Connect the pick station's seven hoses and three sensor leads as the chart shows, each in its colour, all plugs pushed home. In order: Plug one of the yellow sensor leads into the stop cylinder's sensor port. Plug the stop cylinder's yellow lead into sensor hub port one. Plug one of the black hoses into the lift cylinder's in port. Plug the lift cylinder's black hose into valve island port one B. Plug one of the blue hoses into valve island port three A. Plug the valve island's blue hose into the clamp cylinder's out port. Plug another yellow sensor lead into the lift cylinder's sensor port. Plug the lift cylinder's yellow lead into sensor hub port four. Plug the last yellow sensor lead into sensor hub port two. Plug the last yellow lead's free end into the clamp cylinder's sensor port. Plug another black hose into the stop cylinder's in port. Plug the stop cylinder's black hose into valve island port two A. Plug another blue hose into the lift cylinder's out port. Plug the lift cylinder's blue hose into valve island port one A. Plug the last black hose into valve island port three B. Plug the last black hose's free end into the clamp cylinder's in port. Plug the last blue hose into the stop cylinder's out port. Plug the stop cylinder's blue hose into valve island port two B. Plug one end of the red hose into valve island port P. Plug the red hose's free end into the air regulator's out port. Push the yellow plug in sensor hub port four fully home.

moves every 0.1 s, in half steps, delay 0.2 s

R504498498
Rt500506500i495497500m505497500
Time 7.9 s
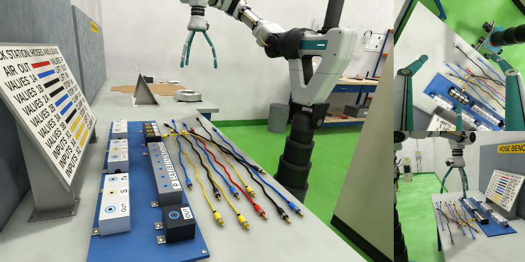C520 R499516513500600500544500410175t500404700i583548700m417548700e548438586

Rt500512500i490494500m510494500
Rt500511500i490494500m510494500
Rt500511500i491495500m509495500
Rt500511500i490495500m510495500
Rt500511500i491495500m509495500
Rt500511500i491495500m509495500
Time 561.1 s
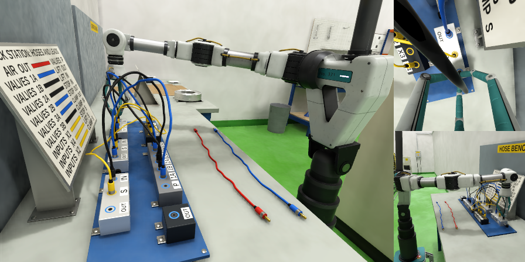C520 R420569473497600496411499546004t500492697i508504697m493504697e508503497

R522492533397500549500t500495501i506503501m493504501
R520490533397500551500t500501500i500500499m499500500e626600651
R520480537420502542500i498499500m502499500e606572608
R520468543450504527500t500499500i501500500m501500500e576534570
R525452551t500493500i506503500m495503500
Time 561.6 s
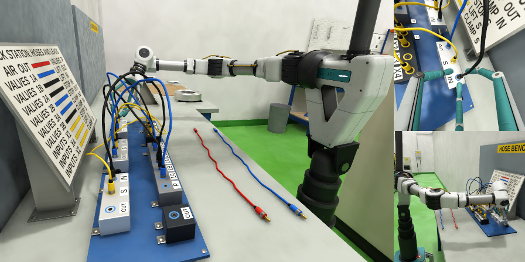C520 R421568474471575440410501544036t500476700i521512699m478513700e528519533

R531444558t500490500i510506500m491505500
R538432570500500498500i507504500
R544422580508498494500
R547408587523498487500t500499500
R549396587537498482500t500501500i499500500m501499500
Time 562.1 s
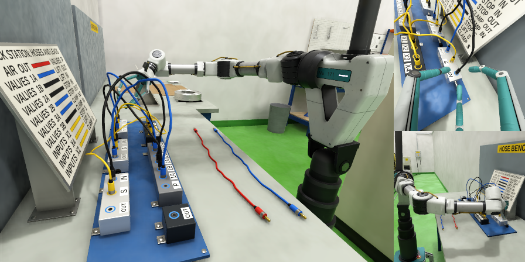C520 R426558485464563431411499546055t500466700i530517699m471517700e542520545

R558408571541506478500t500506500i495497500m506496500
R572436544535516480500t500512500i490494500m511494500
R599466519529528482500t500512500i490494500m511494500
R630480503527538481500t500502500i498499500m502499500
R649484482527546481500t500512496i485492495m515491494
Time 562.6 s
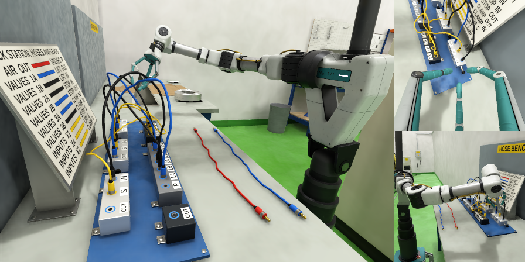C520 R438543500470580448413500549037t500476700i523513699m479513700e544511548

R655488456525550481500t500503500i497499500m503498500
R644494424519550481500t500499501i501500501m499500501
R628498397515548483500t500510497i487492496m513493496
R617500380511546485500t500500501i500500501m499501501
R609502370509546486500m495503502
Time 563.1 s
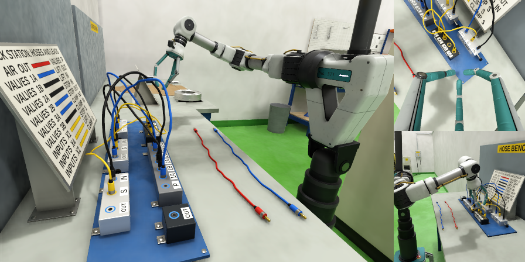C520 R466541495468590472433499574023t500482699i516509699m485508699e560508557

R607502368507546486500t500493502e436490466
R607502368505546486500e420482452
R607502368505546486500
R607502370505546486500
R607502370505546486500
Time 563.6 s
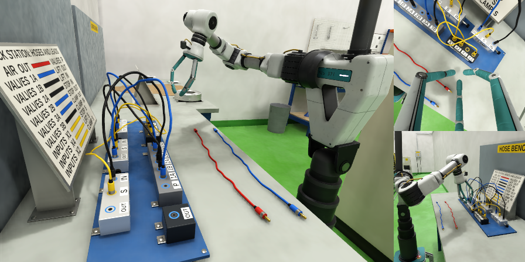C520 R485542473469594486457499590023t500482699i515509700m484509700e551507552

R605502369503546484500
R603504367501548484500e394458378
R601506365501550486500
R597510365501552488500e419420361
R595516363501556488500e428428350
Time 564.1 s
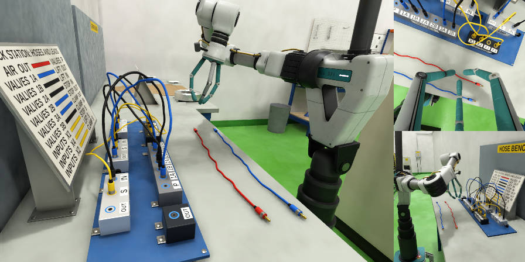C520 R508544444477597498491500600023t500482699i516509700m484509700e527501532

R590518363499558490500e438436346
R588520361497558490500e449460339
R586520360497558490500
R588520361495558490500
R588520359494558492500
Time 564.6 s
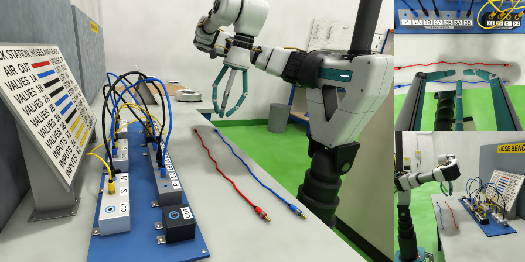C520 R526547417485599505528499596023t500482699i516509700m484509700e511487499

R588520361492558492500
R588522361492558494500
R588522363492558494500
R589534367492556494500e519502363
R589550375490552493500e523514373
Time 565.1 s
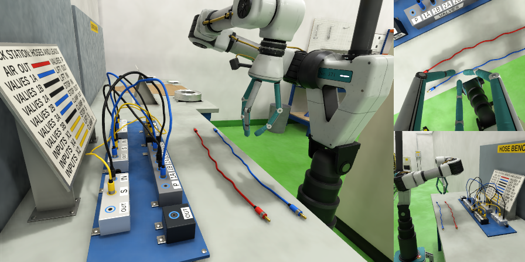C520 R543552389493600507564500577023t500482699i516509700m484509700e507484465

R588570385490548493500e526524381
R586586394490544495500
R575594412492536496500
R560596433492526498500
R540584456494516498500
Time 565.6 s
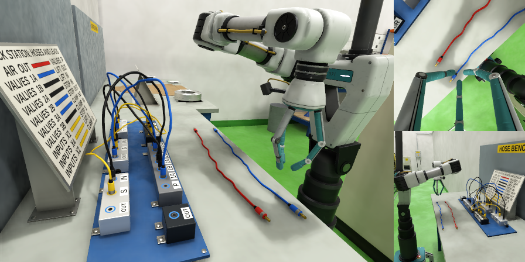C520 R560564364498600503586500550023t500482699i516509700m484509700e512486438

R523568477
R513546491498504500500
R506526496498502500500
hold
hold
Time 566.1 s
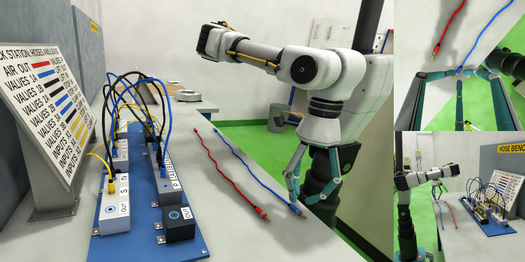C520 R566579356500600501591500542023t500482699i516509700m484509700e515494427

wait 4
R502500500
hold
hold
hold
R502508498t500498500i502501500m498501500
R502516498
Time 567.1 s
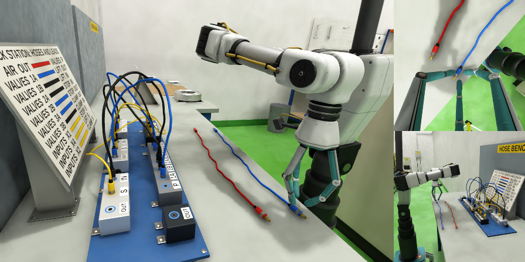C520 R566580357500600500591500542023t500482699i516509700m484509700e514495427

R500524498
R500528498
R502528498
R502524498
R502518498
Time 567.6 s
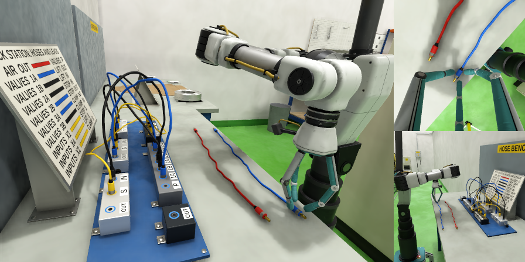C520 R566584356500600500591500542028t500480699i517510700m482510700e514497427

R502514498
hold
hold
hold
Rt500505500i496498500m504498500
hold
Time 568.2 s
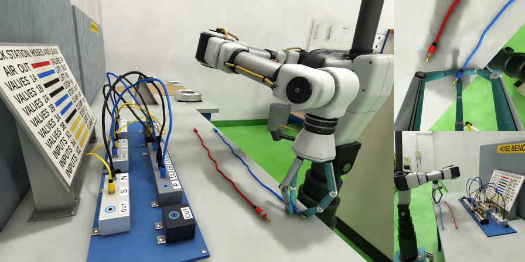C520 R566587356500600500591500542027t500480699i518510699m483510699e514499426

Rt500505500i496498500
Rt500505500i496498500m504498500
Rt500499500i499500500
Rt500503499i496497499m503498499
Rt500509497i489493496m510494496
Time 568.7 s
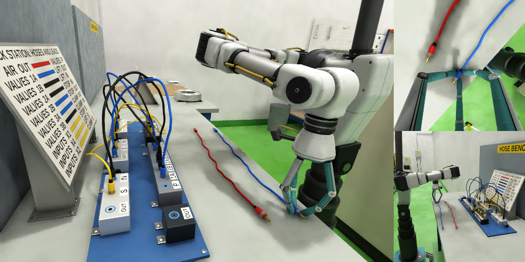C520 R566587356500600500591500542020t500485700i515509700m486509699e514499426

Rt500516494i481489492m516490493
R502502502492500496500t500518494i481487492m515489493
R502500506479500489500t500517494i485486493m510490495
R499498510465500482500t500516495i494487496m507488496
R497500514455500480500i495487496
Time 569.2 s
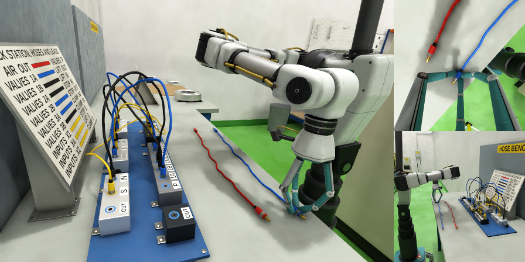C520 R566587356500600500591500542008t500486698i505507697m495507697e514499427

R497500514453500477500i495486496m506487496
R497500514451500477500
R497500512453500477500
R495502512453500477500i496486496m505487496
R497502510453500477500
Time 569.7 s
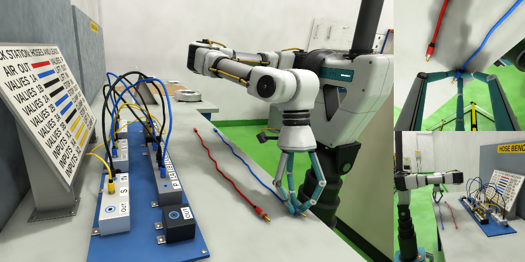C520 R566587357513595472591500542008t500485699i505506697m494506697e506507449

R497504510451500477500t500518494i498486497m504488497e504586642
R498498508459500482500
R500490504
R502474498492500496500t500519493i500486497m503488497
R504456494512500505500
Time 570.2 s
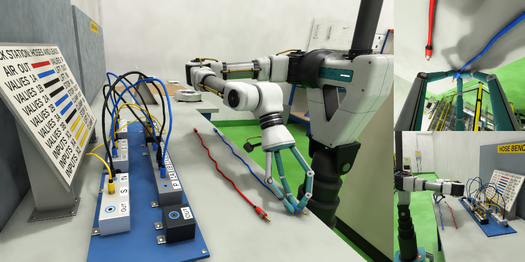C520 R566586357526578443591500541008t500484699i505505697m494505697e504523475

R507444490523500511500m502487497
R507438490531500514500
R506448492529500514500
R504466494
R504484498
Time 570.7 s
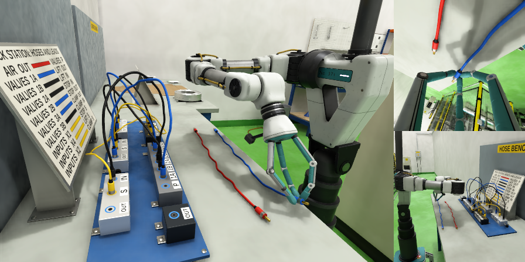C520 R566579357524582447591500541008t500484699i506505697m494504697e504516471

hold
hold
hold
R489478489512494507500t500528488i496484496m505485495
R473458477525486513500t500535484i488480492m512480491
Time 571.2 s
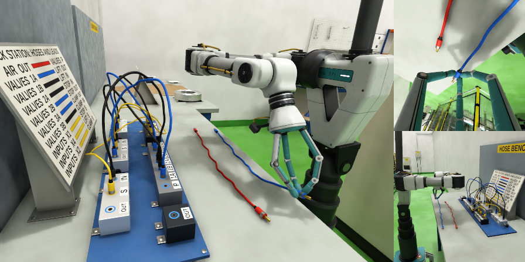C520 R566575357521587454591500541008t500484699i506505697m494504697e504509464

R450432457543474524500t500532486i488479491m513479491
R435420444554466533500t500529487i488478491
R419424440558458539500i489478491m512478491
R407438443558454543500t500530487i490478491m511479491
R397454446554450547500m510479491
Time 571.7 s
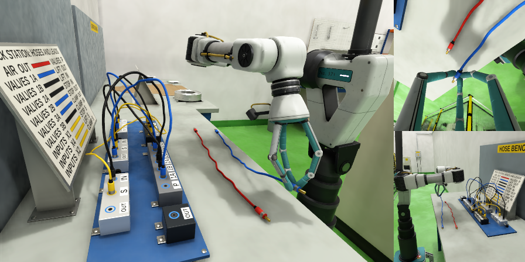C520 R558567353515595473586501551006t500485699i505505697m495504697e506498450

R391464450549450551500
R388472452545448555500i491478492m509479492
R386476456541448558500
R376480459535450560500
R364486465529452558500i492478492m508479492
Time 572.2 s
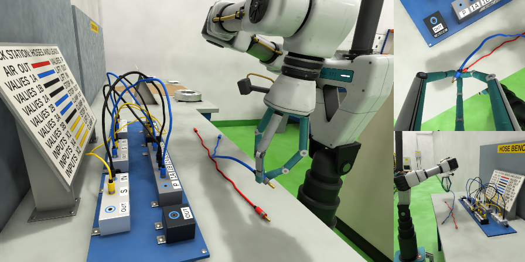C520 R536558345487599511564500577006t500484699i505504697m495504696e520482422

R351492470523456553500
R343498476519460549500
R339500479514464545500
R339504483512464543500
R340516491508466544500
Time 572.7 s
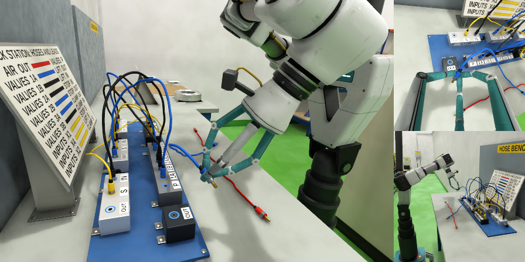C520 R506555339448583521536499593006t500484699i506504697m495504696e531477411

R344530498508470544500
R365548507504476538500
R391558510504482530500e470552508
R425558512501488520500t500532486m508479493e474554509
R451552509501494512500
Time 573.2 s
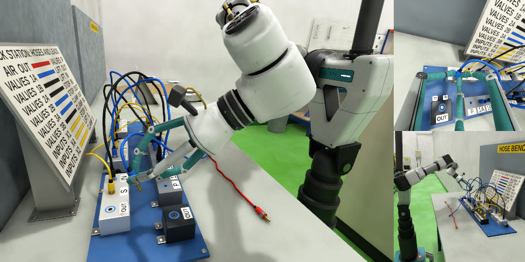C520 R473558337423563513516499599006t500484699i505504697m495503696e529479411

R474532505
hold
hold
hold
hold
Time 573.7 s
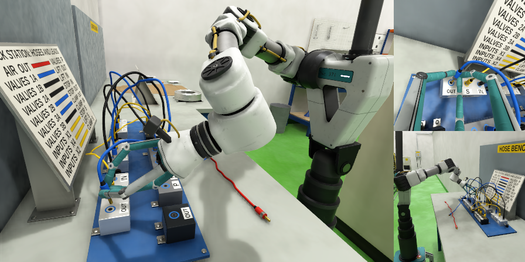C520 R461566338417556510511499599006t500484698i505504697m495504697e526487412

R502504500498498502500
R500510500e490522503
R498516500e486532505
R498514500e486534505
R498510502
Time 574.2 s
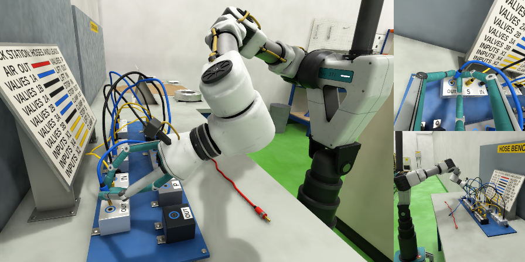C520 R461567338417555509511500599006t500484698i505504697m495504697e525487412

hold
hold
hold
hold
R502500500502500500500
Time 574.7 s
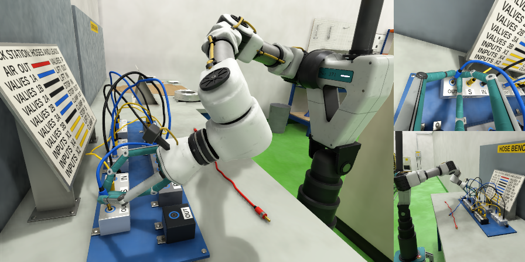C520 R461569338417555509511501599006t500484698i505504697m495504697e523491413

R502502502
R502504502
R500504502
R500504502
hold
R502502502
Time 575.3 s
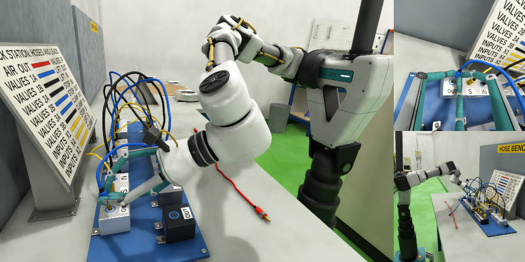C520 R460570339417555509511500599006t500484698i505504697m495503697e523492413

R502502500
R504504500
R504506500
hold
hold
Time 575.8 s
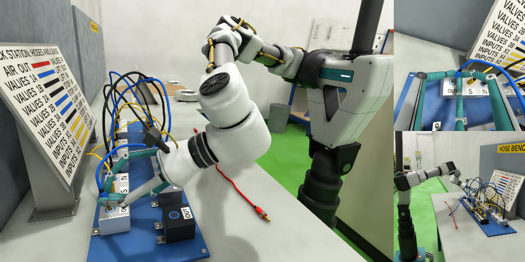C520 R460571339417555509511500599006t500483698i506504697m495503696e523492413

R508504498502500498500t500532487i493480494m505481494
R514504499t500529488i495482494m503483495
R518504497t500527489i496484495m502485496
R520504497t500525491i497485496m501486497
Rt500524491i497486496
